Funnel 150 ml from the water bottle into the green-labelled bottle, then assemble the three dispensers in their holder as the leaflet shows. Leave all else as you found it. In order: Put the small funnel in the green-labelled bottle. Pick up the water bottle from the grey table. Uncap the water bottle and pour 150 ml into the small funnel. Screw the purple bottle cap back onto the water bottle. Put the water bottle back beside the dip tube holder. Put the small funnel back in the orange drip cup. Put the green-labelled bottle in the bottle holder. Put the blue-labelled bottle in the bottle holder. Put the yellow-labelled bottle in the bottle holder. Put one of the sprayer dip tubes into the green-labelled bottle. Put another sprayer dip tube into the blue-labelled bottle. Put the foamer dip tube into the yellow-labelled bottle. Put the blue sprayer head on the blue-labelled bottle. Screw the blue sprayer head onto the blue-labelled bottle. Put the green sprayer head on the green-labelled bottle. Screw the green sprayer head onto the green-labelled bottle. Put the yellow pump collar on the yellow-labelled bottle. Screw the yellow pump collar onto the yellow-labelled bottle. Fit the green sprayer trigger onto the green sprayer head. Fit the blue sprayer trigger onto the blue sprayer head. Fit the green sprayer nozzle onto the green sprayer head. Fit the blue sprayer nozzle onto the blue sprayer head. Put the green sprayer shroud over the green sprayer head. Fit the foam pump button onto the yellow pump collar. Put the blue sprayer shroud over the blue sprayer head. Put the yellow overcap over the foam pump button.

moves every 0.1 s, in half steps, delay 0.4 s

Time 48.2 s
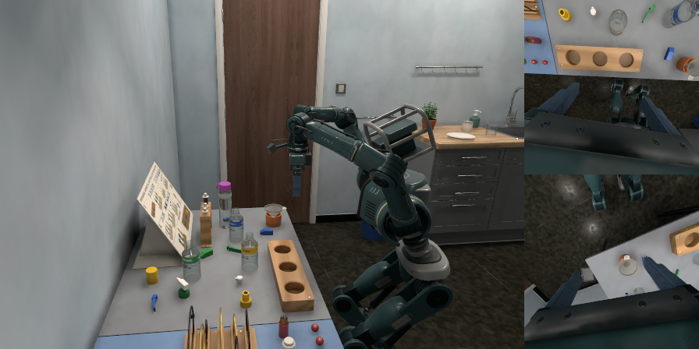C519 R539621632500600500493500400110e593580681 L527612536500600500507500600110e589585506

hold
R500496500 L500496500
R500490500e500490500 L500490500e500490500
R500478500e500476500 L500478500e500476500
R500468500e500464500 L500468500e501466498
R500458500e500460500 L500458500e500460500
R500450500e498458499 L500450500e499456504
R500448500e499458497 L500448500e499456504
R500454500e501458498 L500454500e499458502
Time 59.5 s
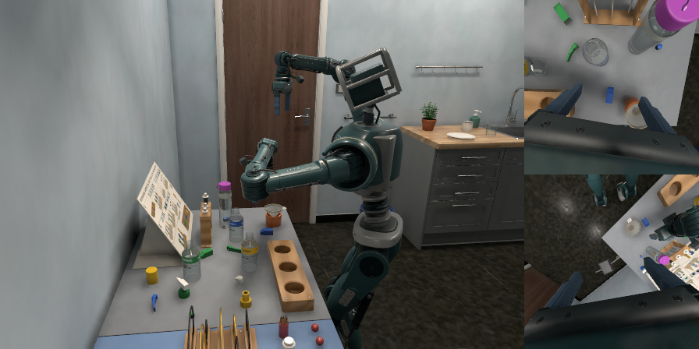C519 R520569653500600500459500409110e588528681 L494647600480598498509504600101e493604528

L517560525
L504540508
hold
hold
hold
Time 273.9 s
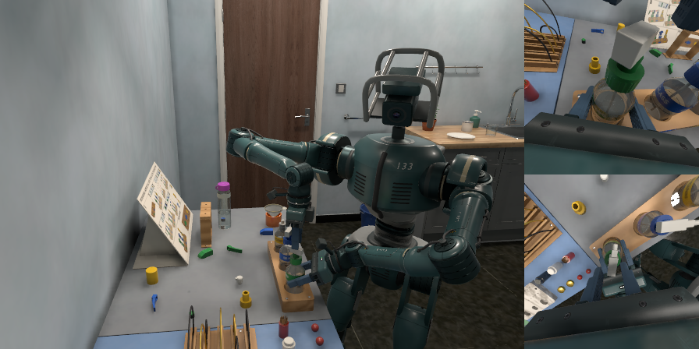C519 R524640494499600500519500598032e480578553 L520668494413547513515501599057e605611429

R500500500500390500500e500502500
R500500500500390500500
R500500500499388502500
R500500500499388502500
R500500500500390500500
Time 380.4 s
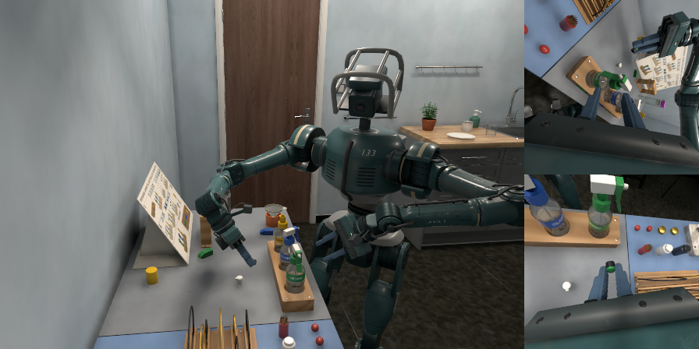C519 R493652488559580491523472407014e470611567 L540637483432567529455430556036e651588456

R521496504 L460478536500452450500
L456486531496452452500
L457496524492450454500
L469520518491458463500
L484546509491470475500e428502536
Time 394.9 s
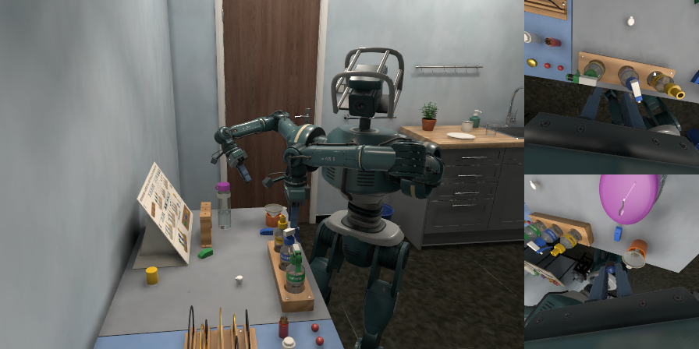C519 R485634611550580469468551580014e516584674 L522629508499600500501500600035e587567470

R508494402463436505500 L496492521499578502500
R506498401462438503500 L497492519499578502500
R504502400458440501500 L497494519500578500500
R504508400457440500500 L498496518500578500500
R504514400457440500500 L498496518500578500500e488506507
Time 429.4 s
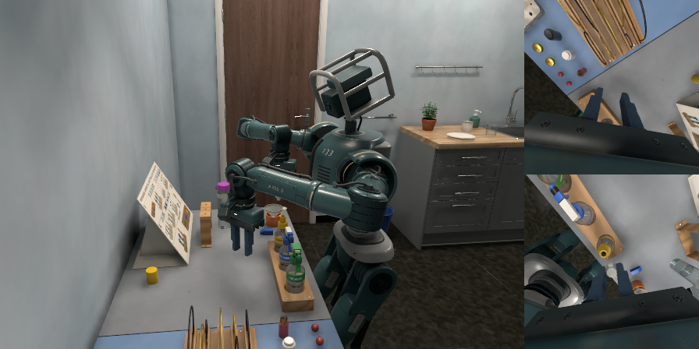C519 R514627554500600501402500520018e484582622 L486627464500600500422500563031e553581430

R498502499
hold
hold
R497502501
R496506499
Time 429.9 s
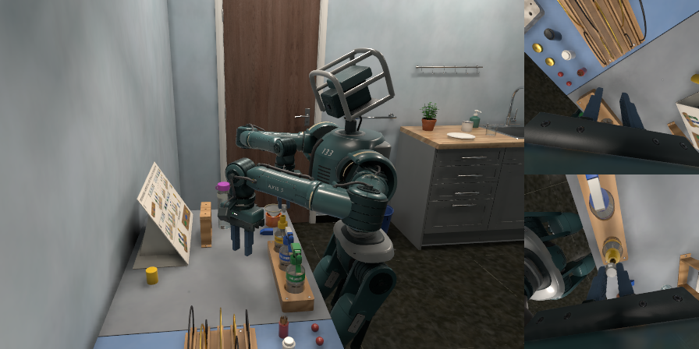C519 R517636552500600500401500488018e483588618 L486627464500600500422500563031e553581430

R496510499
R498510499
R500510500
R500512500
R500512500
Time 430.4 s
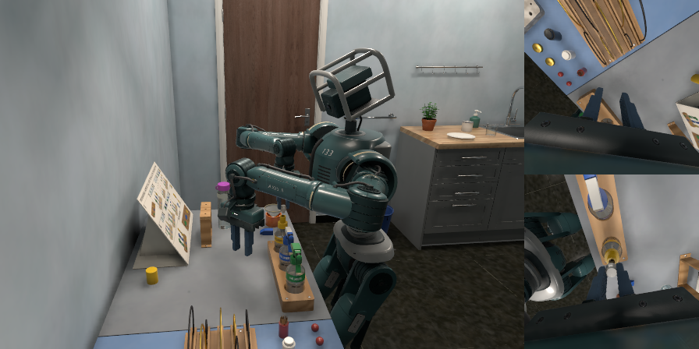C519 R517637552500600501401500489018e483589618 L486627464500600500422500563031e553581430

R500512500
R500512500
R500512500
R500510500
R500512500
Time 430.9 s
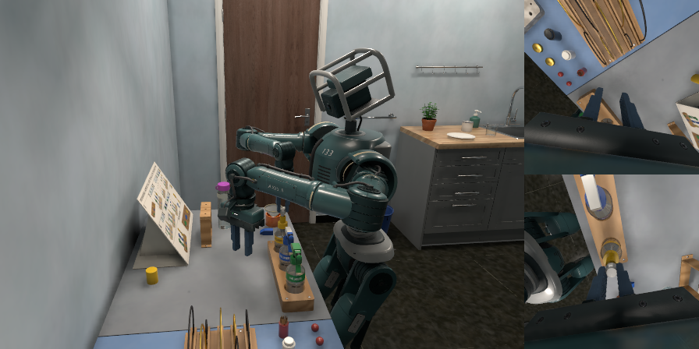C519 R516640552500600501401500489018e483590618 L486627464500600500422500563031e553581430

R498514499
R498518499
R498500499
hold
hold
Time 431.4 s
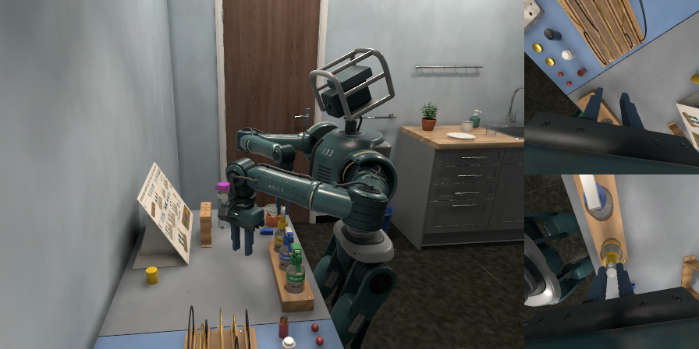C519 R517642552500600500401500489018e483592618 L486627464500600500422500563031e553581430

hold
hold
hold
R499500502500500500517
hold
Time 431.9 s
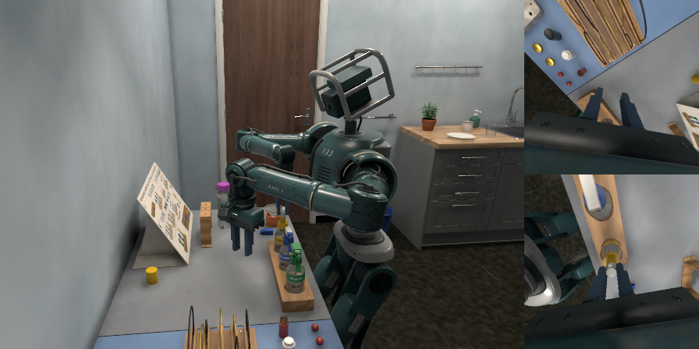C519 R517642552500600501401500489018e483592618 L486627464500600500422500563031e553581430

hold
hold
hold
R500484500
R500458500
R489446509498484496500
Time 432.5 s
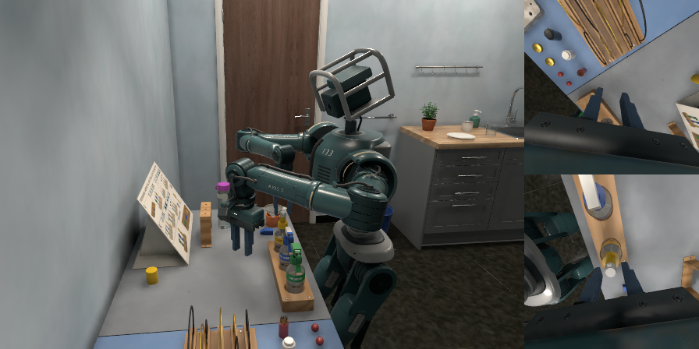C519 R516642552500600500401500489035e483592618 L486627464500600500422500563031e553581430

R468454527498460492508
R450482551497440486500
R441518571497432483500
R441546586494430484500
R449562591491430484500
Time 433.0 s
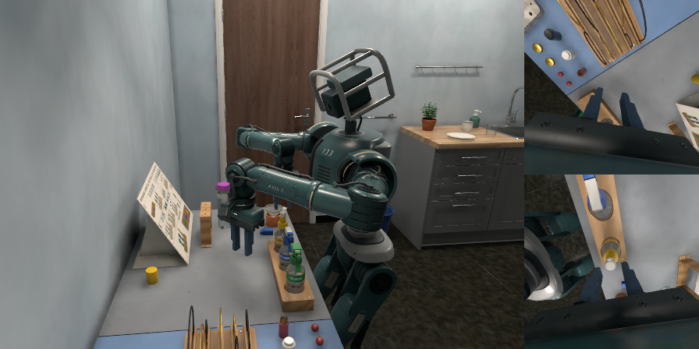C519 R516635552501600500401501484035e483589620 L486627464500600500422500563031e553581430

R464572591488430485500
R474580590488430485500
R483586587487434487500
R491590583484436487500
R500590572484442487500
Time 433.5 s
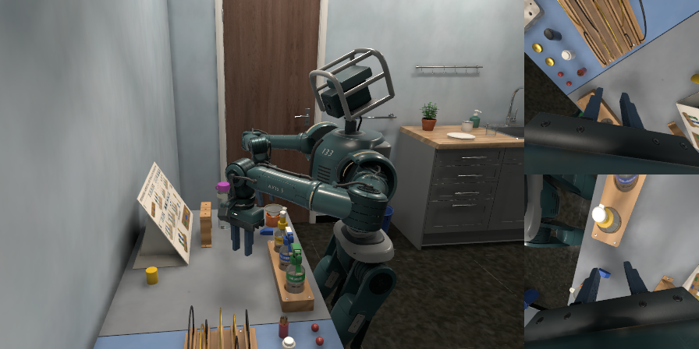C519 R502641571516599500428511432043e488600645 L486627464500600500422500563031e553581430

R510588562486448488500e542520542
R516578542488460492500
R519568522492474494500
R516546508495486497500
R508520503
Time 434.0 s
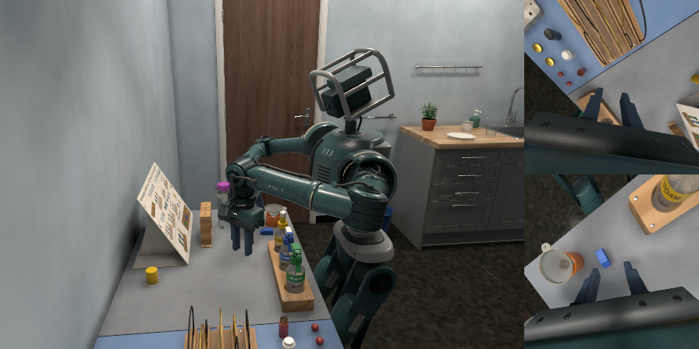C519 R498663594530595500480506402043e503612666 L486627464500600500422500563031e553581430

hold
hold
hold
hold
hold
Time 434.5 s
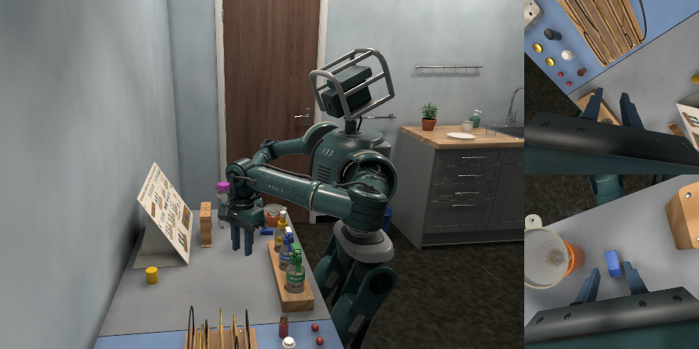C519 R502678600535594500502500400043e508616669 L486627464500600500422500563031e553581430

R498500499
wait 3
R504500498502502501500
R508506496502502501492
R512518496
R513528499
R512530501
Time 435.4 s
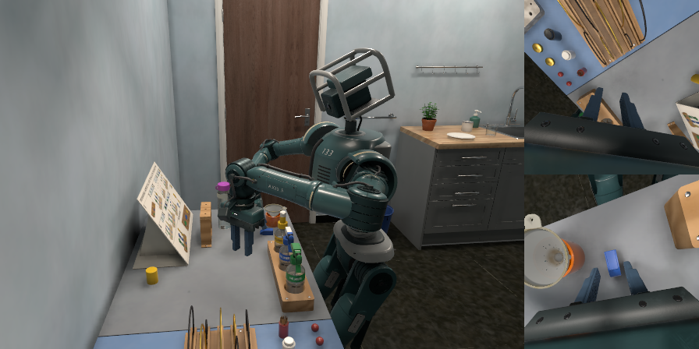C519 R502678600535594500502500400043e508616669 L486627464500600500422500563031e553581430

R509524501
R504514501
hold
R500500500
R500498500499500502493
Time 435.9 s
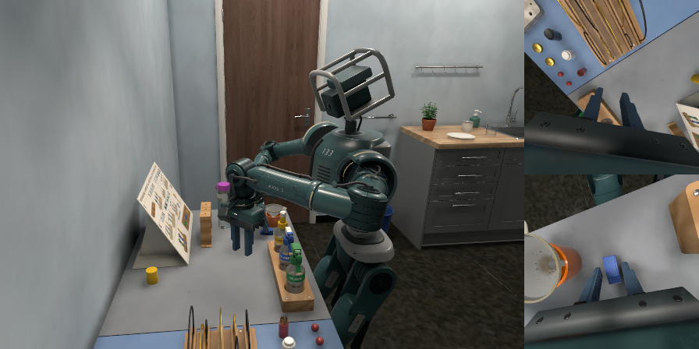C519 R505683599534594501501501400035e508618669 L486627464500600500422500563031e553581430

hold
R500500500500500500493
hold
R500500500500500500493
hold
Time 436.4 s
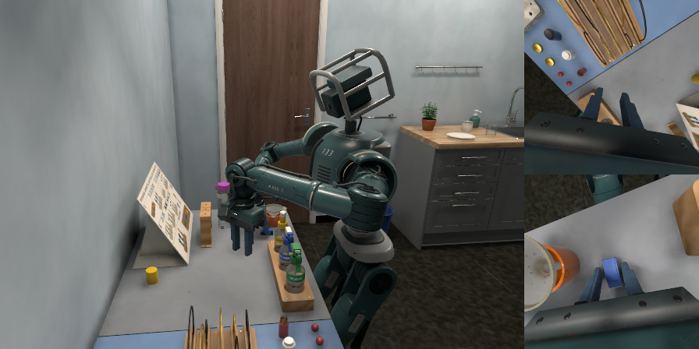C519 R505685599534594501501500400030e509619669 L486627464500600500422500563031e553581430

R500500500500500500493
R500492500
R500480500
R500466500
R500460500
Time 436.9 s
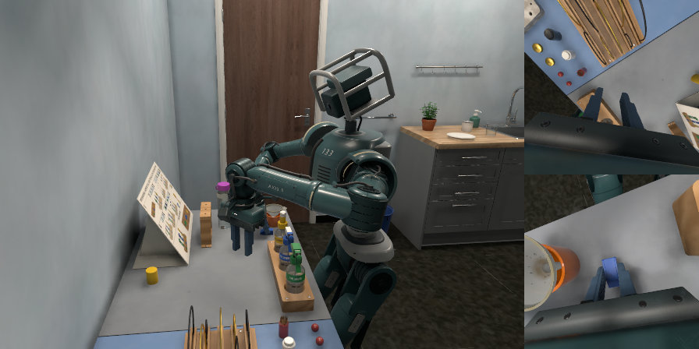C519 R505685599534594500501500400022e509618669 L486627464500600500422500563031e553581430

R500474500
hold
R500500500
hold
R499494494500502500500
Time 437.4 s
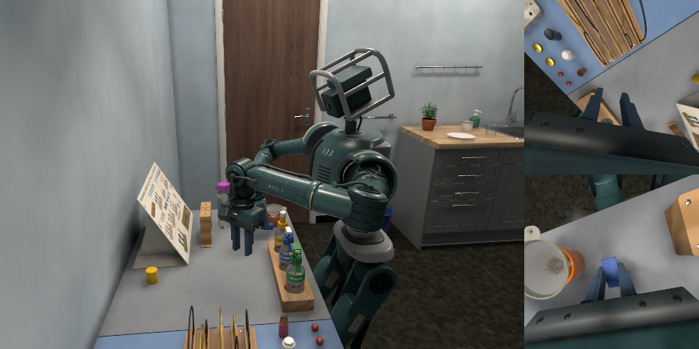C519 R505678599533594500501500400022e508616670 L486627464500600500422500563031e553581430

R494474465502512501500
R488450432502522504500
R482430409501532506500
R479418397501540506500
R480412396501548506500
R482410397501554506500e448464422
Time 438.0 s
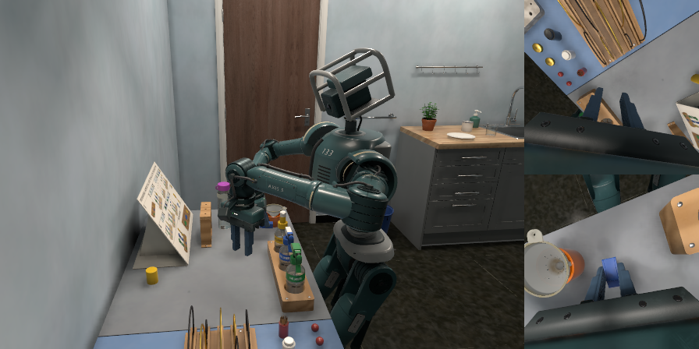C519 R505675597533594500497500400022e507616668 L486627464500600500422500563031e553581430

R487410397499558504500
R494410397499560504500
R509412396499564502500
R526418395496568499500
R550432396494570498500
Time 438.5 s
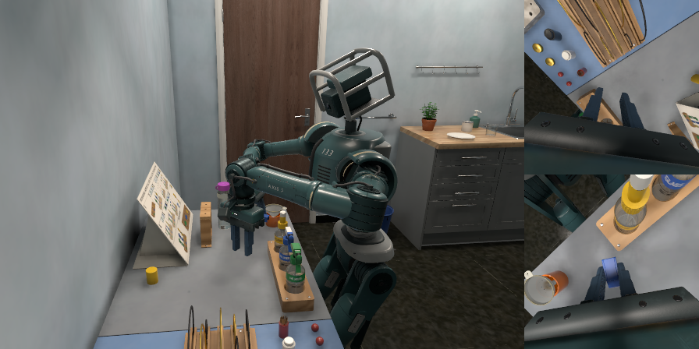C519 R499654570526596490460501409022e492611649 L486627464500600500422500563031e553581430

R569452399492568497500
R579476406491560496500
R578500419492552494500
R557528447493540496500
R533546472495528497500
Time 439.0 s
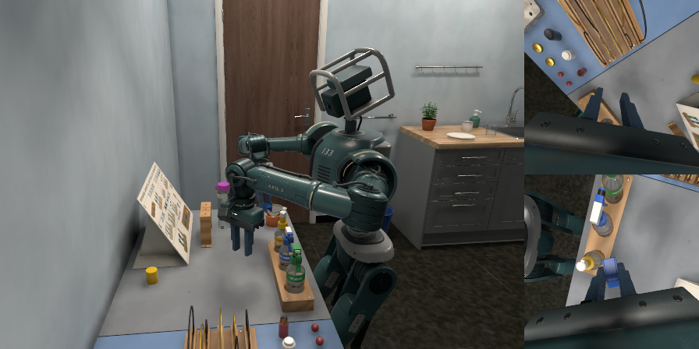C519 R504632542514596477415499447022e483599626 L486627464500600500422500563031e553581430

R514534490
R502512497498504499500
R500502500
hold
hold
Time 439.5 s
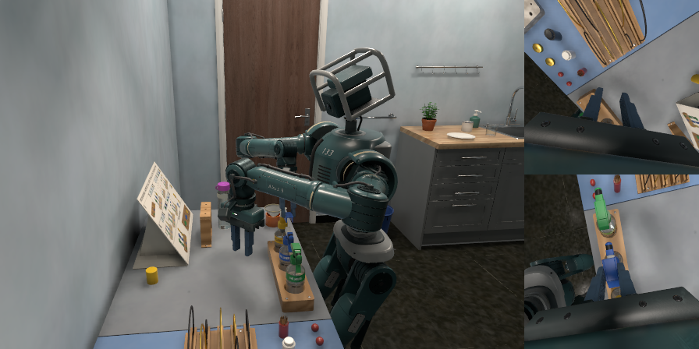C519 R520634524504594467401499487022e483596607 L486627464500600500422500563031e553581430

hold
R499500502
R499502502
hold
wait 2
R499502502
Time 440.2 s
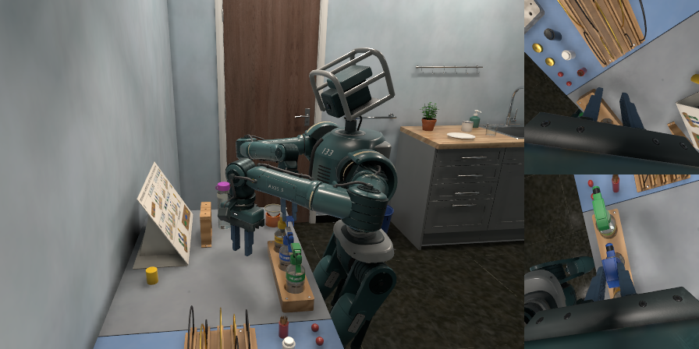C519 R520635524504594466401500489022e483597607 L486627464500600500422500563031e553581430

R496504502
R495508504
R498510503
R500512500
R501512498
R500512500
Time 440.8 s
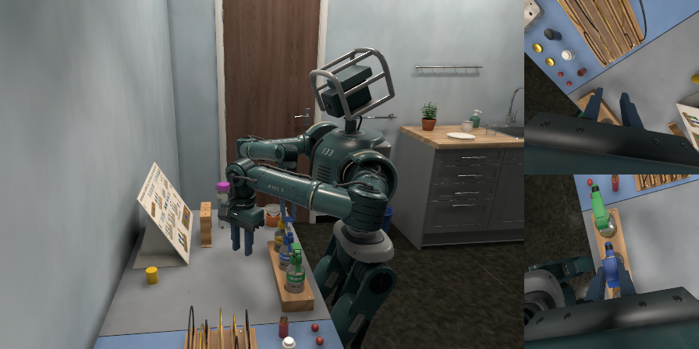C519 R520636525504594466401500489022e483598608 L486627464500600500422500563031e553581430

R500510500
R500510500
R500512500
R501512498
R501512496
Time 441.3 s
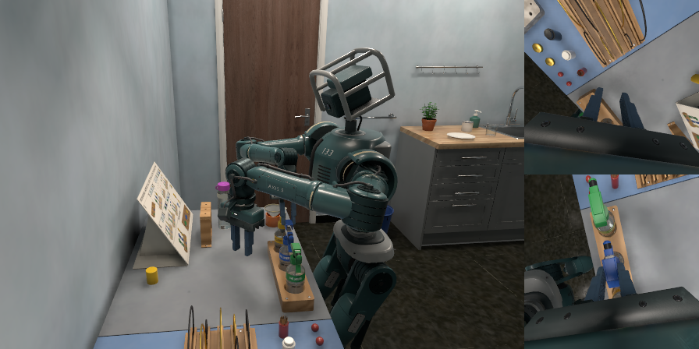C519 R520639525504594466401500489022e483599608 L486627464500600500422500563031e553581430

R501510496
R501510496
R499510497
R500512500
R500512500
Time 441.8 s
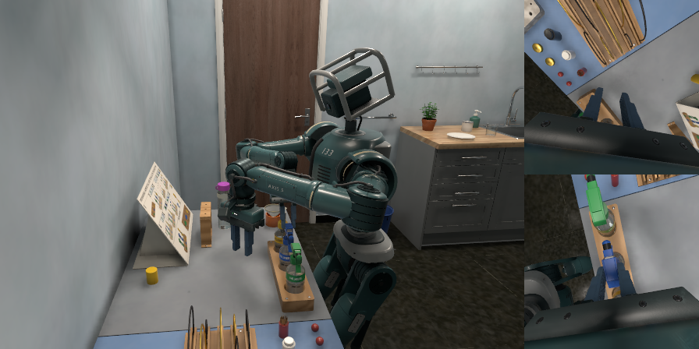C519 R520643524504594466401500489022e483601608 L486627464500600500422500563031e553581430

R500516500
R500520500
R498524499
R498528499
R498500499500500500500
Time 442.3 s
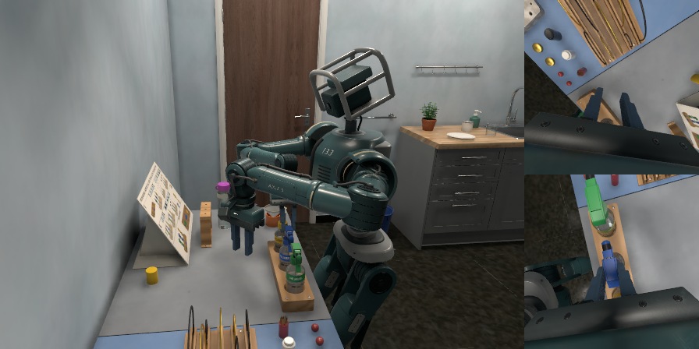C519 R520644524503594466401500489022e484602608 L486627464500600500422500563031e553581430

hold
hold
R501502498500500500500
hold
hold
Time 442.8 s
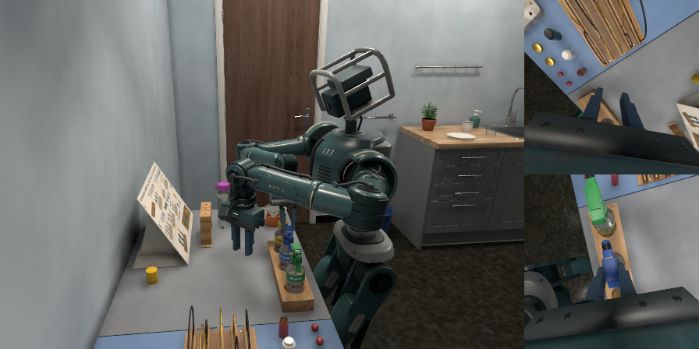C519 R520644524504594466401500489022e484602609 L486627464500600500422500563031e553581430

hold
R500500500500500500500
hold
hold
hold
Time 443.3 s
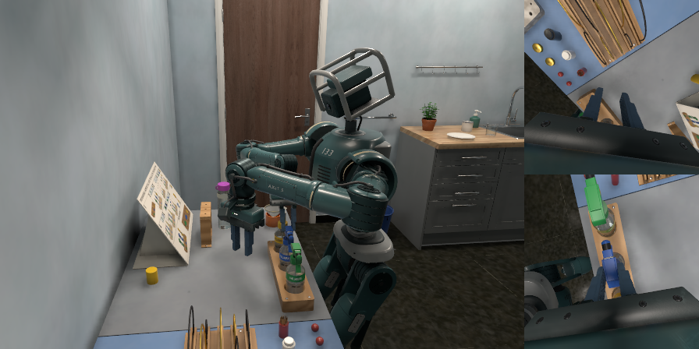C519 R520644524504594466401500488022e484602608 L486627464500600500422500563031e553581430

R500500500498500499517
hold
hold
hold
L500500500500500500525
R499484504 L481512514501506503500
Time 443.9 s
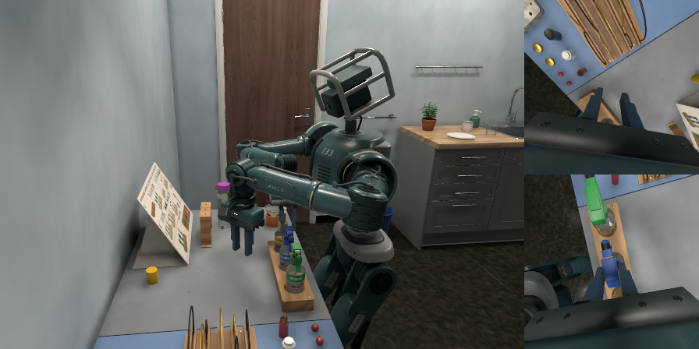C519 R520644524504594467401500489030e484602608 L486627464500600500422500563031e553581430

R497458515 L453530534503514509500
R485446538502500501500 L427544552503522517500
R466450562504500501500 L413550562504528522500
R446462582509500501500 L407554568504536527500
R430476595512500501500 L405554571503540528500e440512530
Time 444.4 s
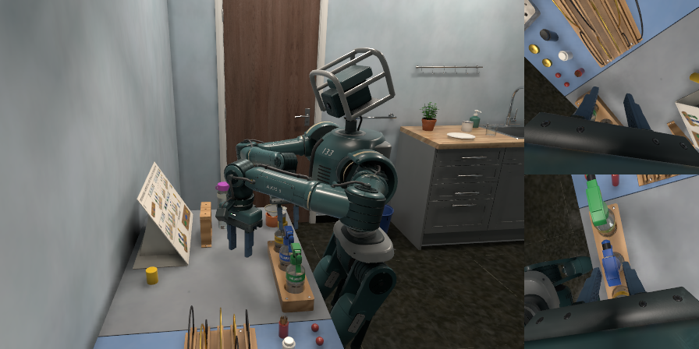C519 R520642525504594466401500488039e483602608 L483629466498600501424498565050e551581430

R420488603515500503500 L405554571501542532500
R414494604518500502500 L405554571499544538500
R413498603518500502500 L405554571497546541500
R413500603518500502500 L403554570493548543500
R413498606518500502500 L404554568489548546500e448536542
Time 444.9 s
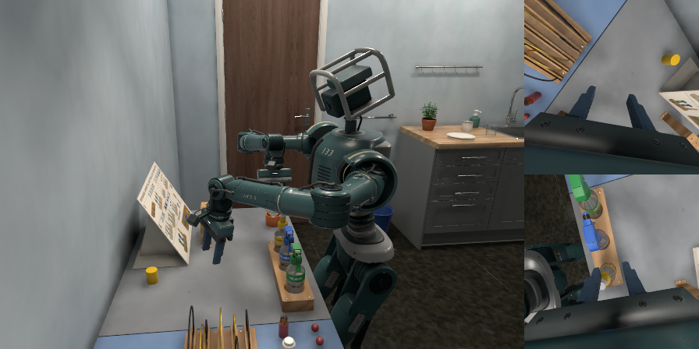C519 R507631544503596472401500489039e483596626 L460642483479597507449483584056e536583436

R415496607518500502500 L406552565485546548500e452536543
R418494606515500503500 L412550557482544548500e458544544
R417492603513500502500 L417550548481542550500e465552542
R419490600512500503500 L428546536483536544500e471548541
R427490596511500502500 L441544523486526532500
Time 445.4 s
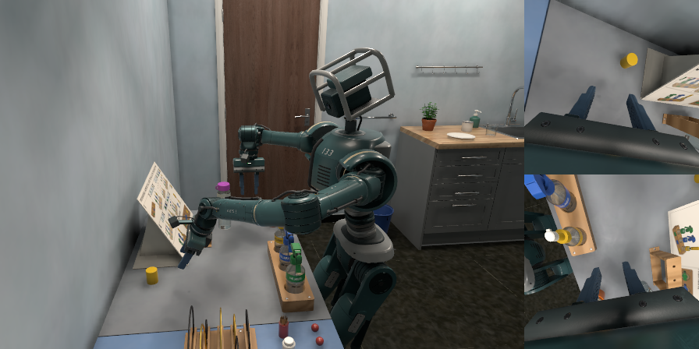C519 R484630572502599487401500489039e490594649 L435657501449585517496478598056e522592446

R437492583509500501500 L461530512489514519500
R449492567506500502500
R467494543 L496500499
R486498517
hold
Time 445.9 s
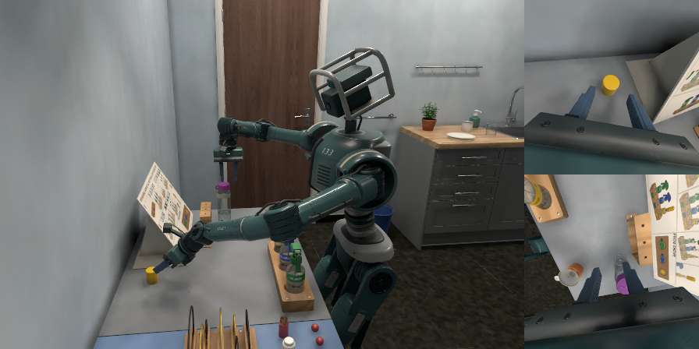C519 R464628599501600498401500489039e498592663 L415669512429566525531498595056e512603458

hold
hold
R500500500
L500502500
L498504499
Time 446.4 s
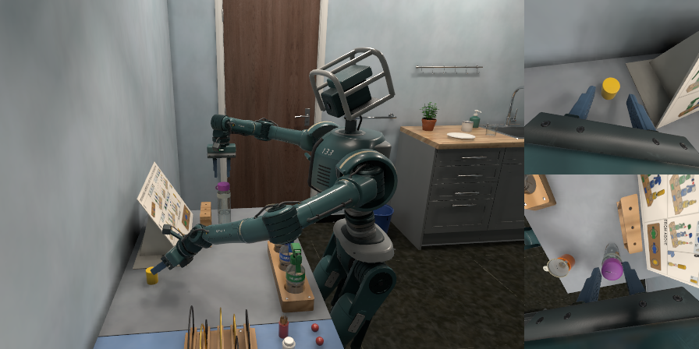C519 R458627607500600499401500488039e500592665 L414670512428565524532500595056e511605459

L494508498
L490512501
L485514504499500502496
L474522507
L466528511500500500496
L472526510
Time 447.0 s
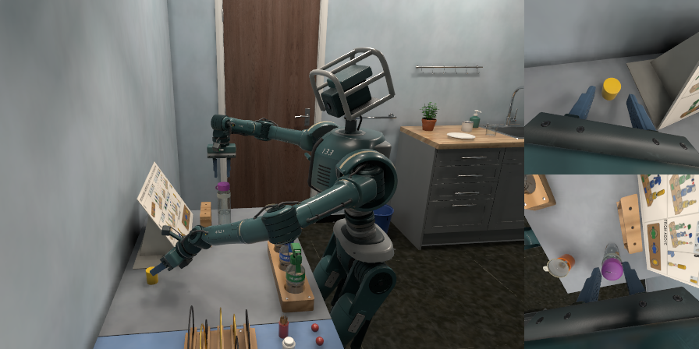C519 R458627607500600500401500488039e500592665 L413671512428565525532500595056e511606460

L481516507
L492508502
hold
hold
L500498500500500500496
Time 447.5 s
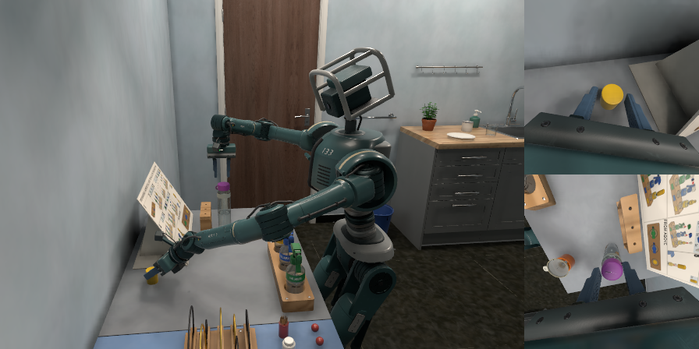C519 R458627607500600500401500489039e500592665 L407677514428564524532500595048e507609468

hold
hold
hold
hold
L500500500500500500496
hold
